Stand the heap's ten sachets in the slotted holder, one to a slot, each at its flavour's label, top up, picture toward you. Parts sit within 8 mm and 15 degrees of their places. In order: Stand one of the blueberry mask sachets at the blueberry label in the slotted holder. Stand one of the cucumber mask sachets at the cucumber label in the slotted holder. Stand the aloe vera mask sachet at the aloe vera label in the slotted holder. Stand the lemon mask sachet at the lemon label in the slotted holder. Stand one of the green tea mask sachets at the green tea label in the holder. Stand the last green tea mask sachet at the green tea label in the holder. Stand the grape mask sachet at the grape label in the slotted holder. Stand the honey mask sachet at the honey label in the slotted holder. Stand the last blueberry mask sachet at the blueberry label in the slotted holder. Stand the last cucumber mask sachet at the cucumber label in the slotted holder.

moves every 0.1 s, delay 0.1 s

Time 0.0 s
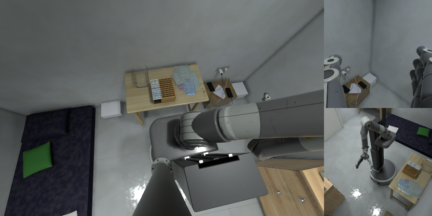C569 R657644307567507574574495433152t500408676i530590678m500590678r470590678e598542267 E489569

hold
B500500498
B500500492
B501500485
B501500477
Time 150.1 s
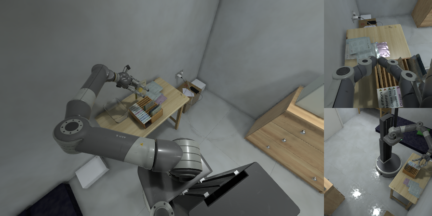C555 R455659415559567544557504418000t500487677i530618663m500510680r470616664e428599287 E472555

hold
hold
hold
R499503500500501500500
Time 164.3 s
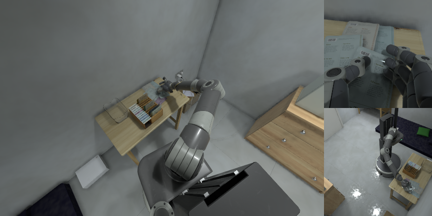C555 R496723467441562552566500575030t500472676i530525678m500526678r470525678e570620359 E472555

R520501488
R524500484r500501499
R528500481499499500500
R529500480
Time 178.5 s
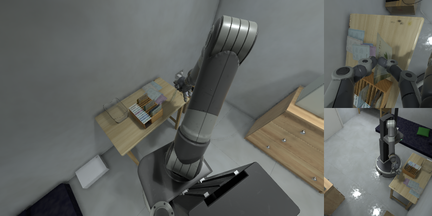C555 R531675422479584550572548450000t500487676i530615665m500510680r470617663e539539327 E472555

R489487505500501491500e466491495
R488488504500501492500e466493496
R490490504500502492500
R492491503501502493500
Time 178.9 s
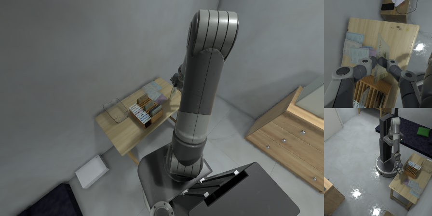C555 R527670424491586550576539448000t500487676i530615665m500510680r470617663e524536325 E472555

R491491503501501493500
R492492503501501493500
R490492504501502493500
R489492504501502493500
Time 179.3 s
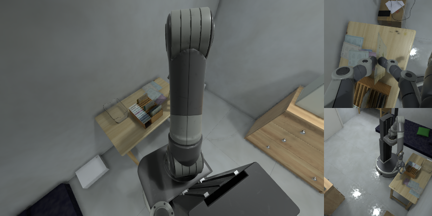C555 R523666426500585552579532447000t500487676i530615665m500510680r470617663e510535322 E472555

R488492504501502493500e463504494
R489492504501502493500e463506494
R489492505502503493500e460508493
R486492505502503492500e455511492
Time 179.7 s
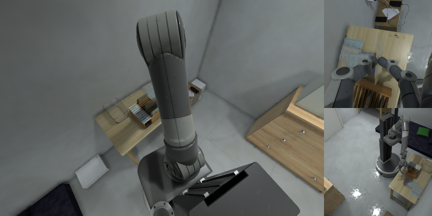C555 R518662427510584553580525446000t500487676i530615665m500510680r470618663e495537319 E472555

R484492506502503492500e452515491
R483491507502503492500e451518490
R483491507503504491500e450522489
R477490509504505490500e444530486
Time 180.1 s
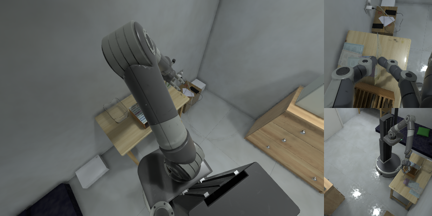C555 R512658430522580555580518443000t500487676i530615665m500510680r470617663e475544314 E472555

R471489511504506488500e436542484
R469489512505506488500e436550483
R470490512505506489500e444552484
R475492510504505491500e457548488
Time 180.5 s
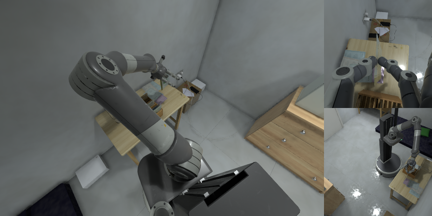C555 R500653435539572558577509437000t500487676i530615665m500510680r470617663e450563307 E472555

R480495508504504493500e471537492
R488498505503503495500
hold
R500500500
